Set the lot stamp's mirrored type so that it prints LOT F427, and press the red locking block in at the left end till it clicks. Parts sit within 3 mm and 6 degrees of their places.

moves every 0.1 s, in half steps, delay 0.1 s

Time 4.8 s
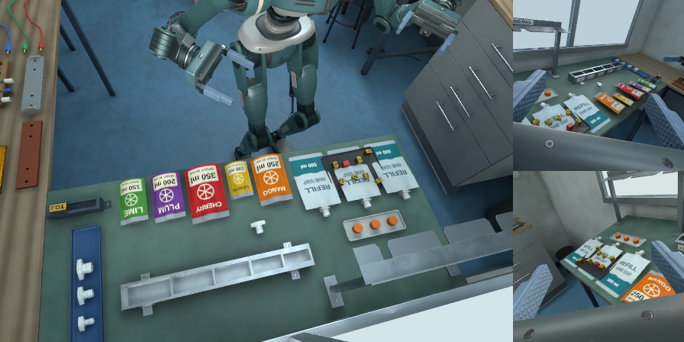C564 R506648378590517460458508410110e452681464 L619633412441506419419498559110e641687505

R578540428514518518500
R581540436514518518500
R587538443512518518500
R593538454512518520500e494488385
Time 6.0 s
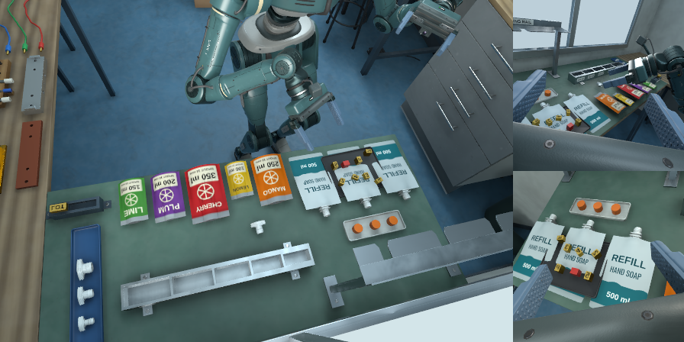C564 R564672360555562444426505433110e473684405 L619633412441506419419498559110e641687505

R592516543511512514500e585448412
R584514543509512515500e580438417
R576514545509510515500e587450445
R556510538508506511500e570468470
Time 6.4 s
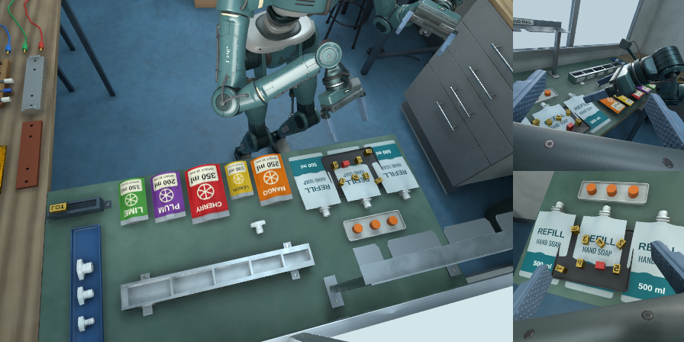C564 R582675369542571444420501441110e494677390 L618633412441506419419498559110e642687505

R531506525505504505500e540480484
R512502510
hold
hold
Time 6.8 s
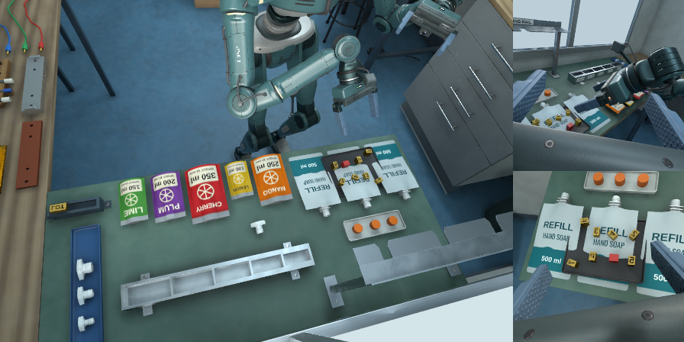C564 R588676373538574445418500443110e505672385 L618633412441506419419498559110e641687505

R504504499500500500460e499496496
R507510495500500500460e498488490
R517522484502502502460e501478482
R532534474502504502460e508468476
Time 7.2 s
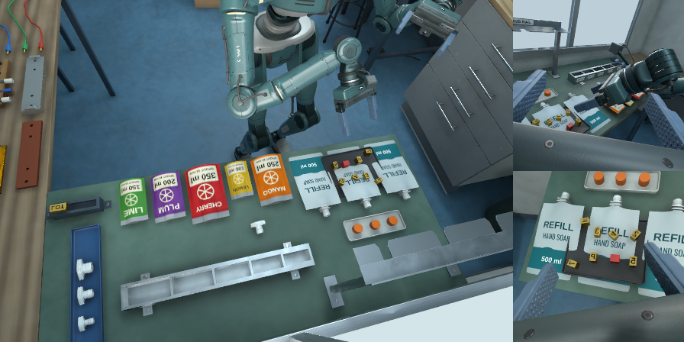C564 R589678372538574445418500443092e505671384 L619633412441506419419498559110e641687505

R546550465502506502460e515462475
R555562457502506502460e526456475
R560570452502504502463e534454477
R562570451502504502500e544458483
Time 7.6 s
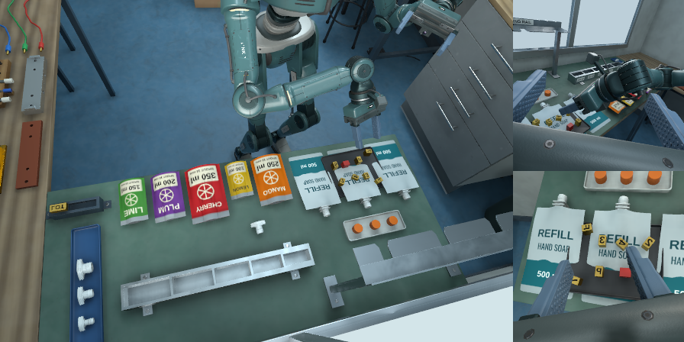C564 R599689364534576444415499447056e508663379 L619633412441506419419498559110e641687505

R562570451502506502500e552474496
R560568454502506502500e558482505
R550560462502504502500e553490510
R539546470502504502500e545488510
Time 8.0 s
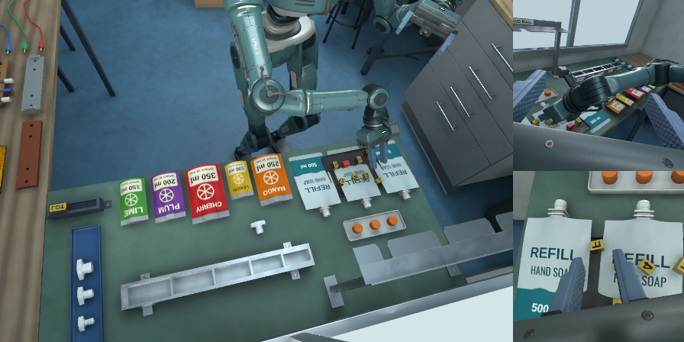C564 R611704353530577444413498451032e519657378 L619633412441506419419498559110e641687505

R525528483e532488506
R513512491502502500500e516488501
R504504499e506494499
R502502500
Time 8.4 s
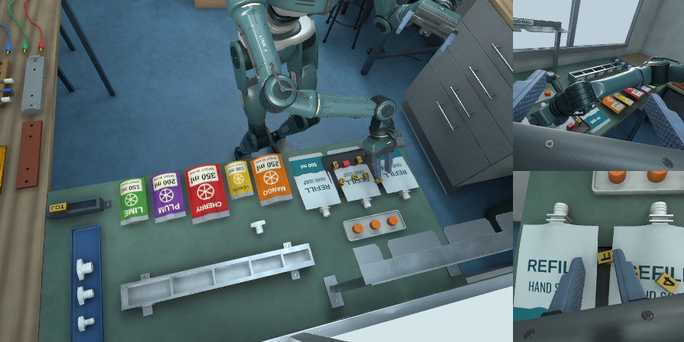C564 R615709350528578444412498453032e526654379 L619633412441506419419498559110e641687505

hold
hold
R500502498
R499506494498498498500
R496510491
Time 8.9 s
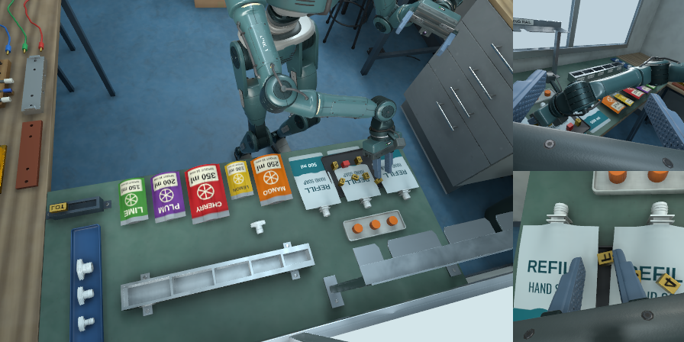C564 R615710349529578444412498452032e526654379 L619633412441506419419498559110e642687505

R495514487
R497514486
R502514487500498498500
R502510489
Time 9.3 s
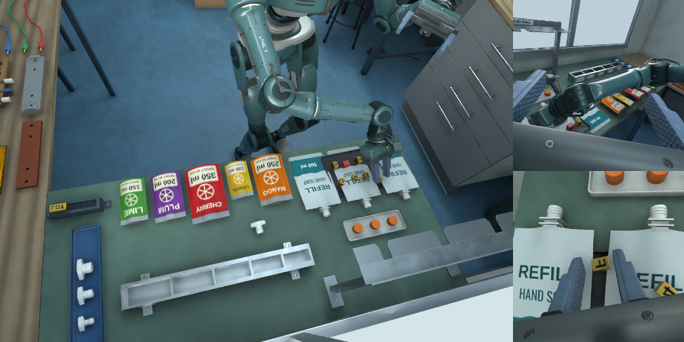C564 R615712347529577444412498452032e525655379 L619633412441506419419498559110e642687505

R502510489
hold
R504504499
hold
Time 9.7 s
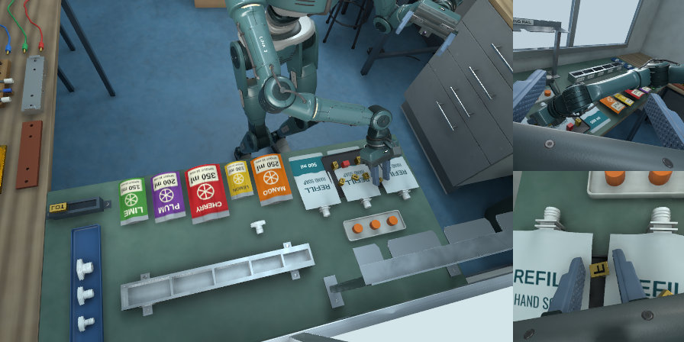C564 R615714345531577444413499451032e525656380 L619633412441506419419498559110e642687505

R500500500500500500468
hold
hold
hold
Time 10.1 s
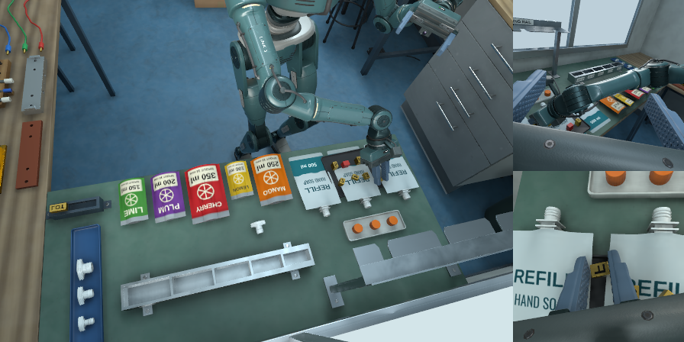C564 R615714345531577444413499451020e526656380 L619633412441506419419498559110e642687505

hold
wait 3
R500494500
R500486500
R498468500
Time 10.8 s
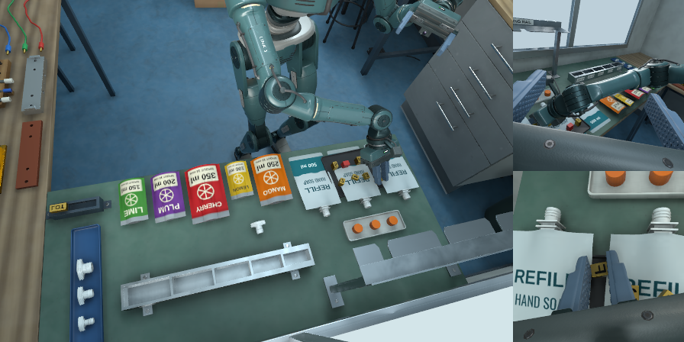C564 R615714345531577444413499451019e526656380 L619633412441506419419498559110e642687505

R492454502
R474444501
R451446501498500500500
R427458500
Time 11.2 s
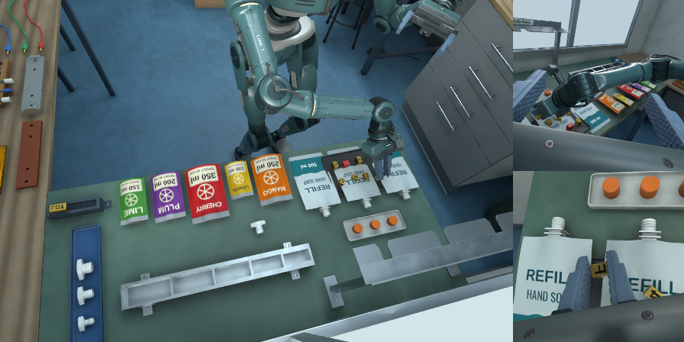C564 R612704346531577444413499451019e522653377 L619633412441506419419498559110e642687505

R409476501
R399492503
R397500504e400492491
R407502502e410490497
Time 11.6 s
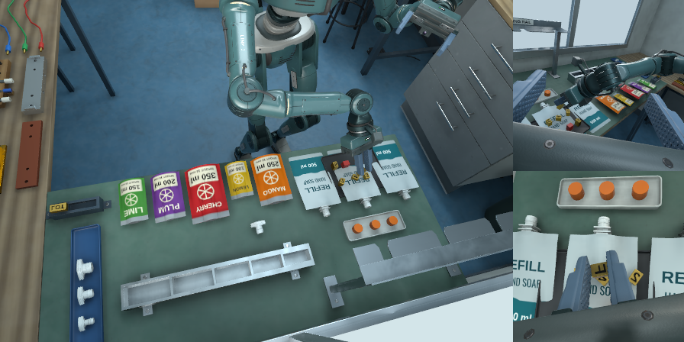C564 R593699346531577444413499451019e504651372 L619633412441506419419498559110e641687505

R423502501498500500500e425488500
R449502502e452494503
R474502501
R490502502
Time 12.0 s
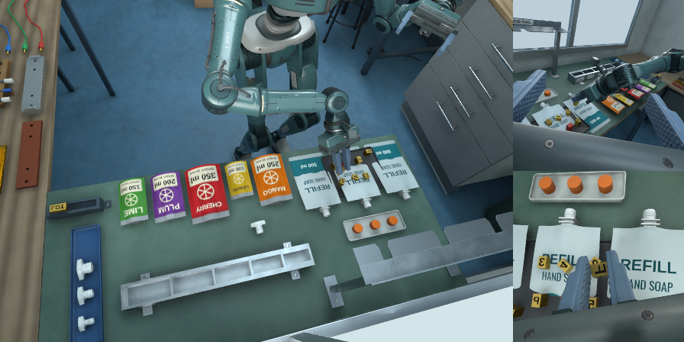C564 R579699347531576443413499451019e489648372 L618633412441506419419498559110e641687505

hold
hold
hold
B500499500
B501496502
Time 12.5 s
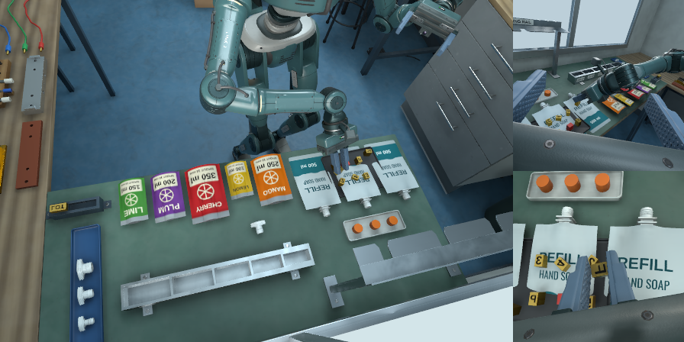C564 R578700347531577443413499451019e487649372 L619633412441506419419498559110e641687505

B502492504
R500500498 B503487506
B504483508
B505479510
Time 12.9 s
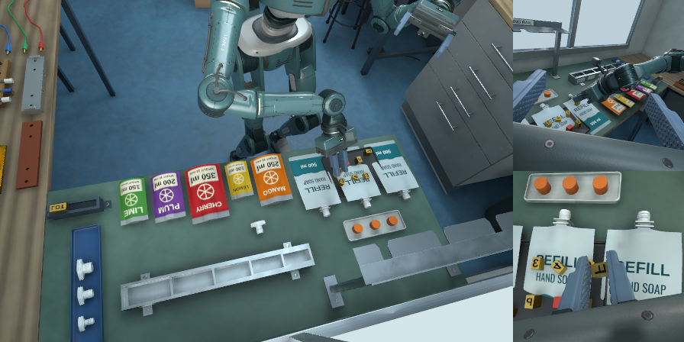C564 R577700345531577444413498450019e486649370 L617633411442506418418498558110e639687504

B506475511
B506472512
B507469514
B508466516
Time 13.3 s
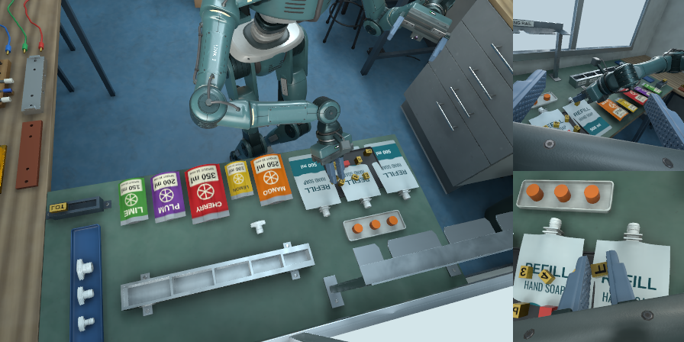C564 R573700339533577445415498447019e482649361 L611633406445506417416498555110e631687500

B509464517
B509463517
B509462517
B509461518
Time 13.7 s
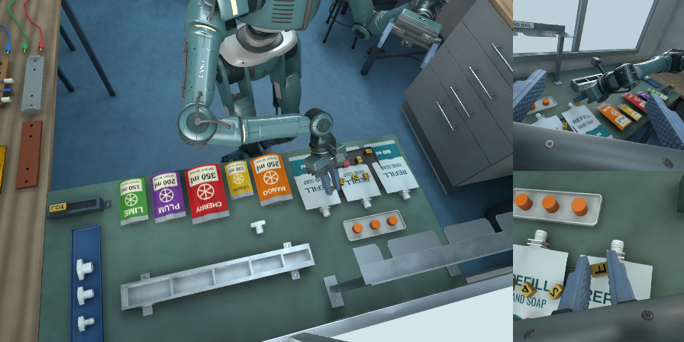C564 R569700329536577447418499443019e477649348 L603633399449506414414498551110e618687494

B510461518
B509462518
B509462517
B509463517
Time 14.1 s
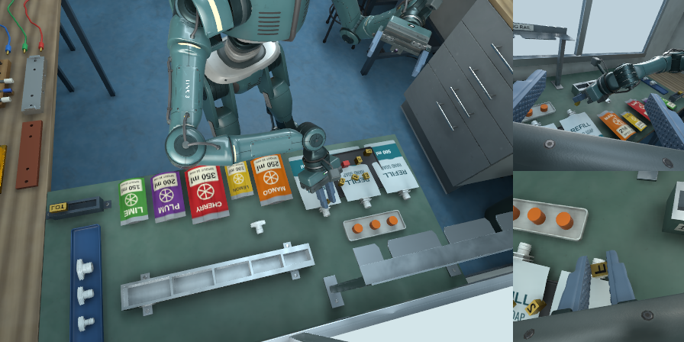C564 R565700320539577449421499439019e472649333 L595633390454506411411498546110e605687487

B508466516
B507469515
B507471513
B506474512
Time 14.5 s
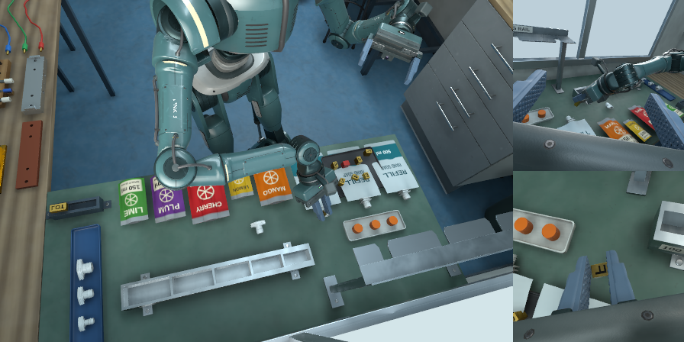C564 R561700311541577450424499435008e468649320 L588633383458506409409498542110e594687480

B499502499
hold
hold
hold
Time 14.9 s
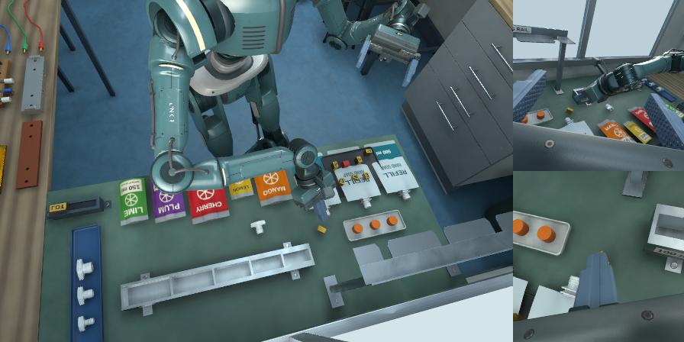C564 R562699312541576450424498435000e467649318 L589633384458506409409498542110e592687478

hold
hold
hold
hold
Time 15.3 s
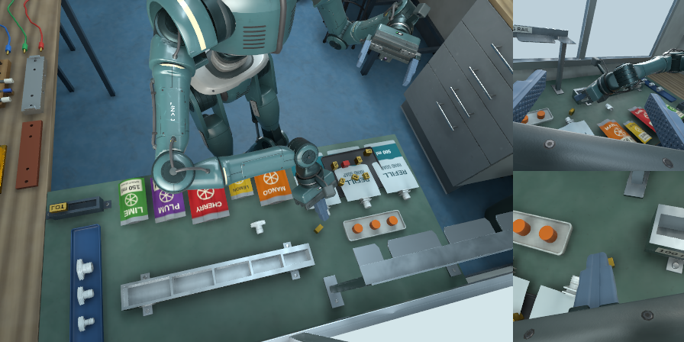C564 R561699311541576450424498435000e467649318 L588633383458506409409498542110e592687478

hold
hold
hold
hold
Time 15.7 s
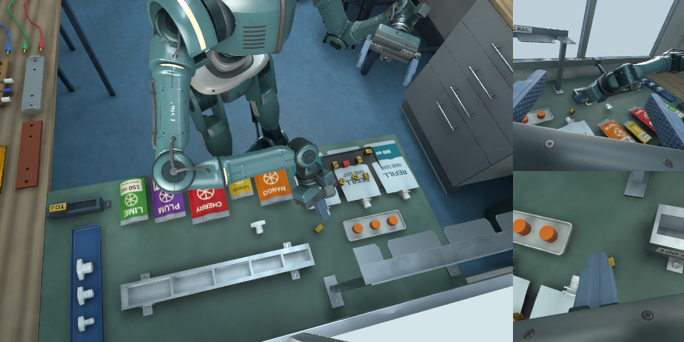C564 R561699311541577450424499435000e467649318 L588633383458506409409498542110e592687478

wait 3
R500500500500506500534
R500500500500512500500
R502500502500524498500
R502500502498532498500
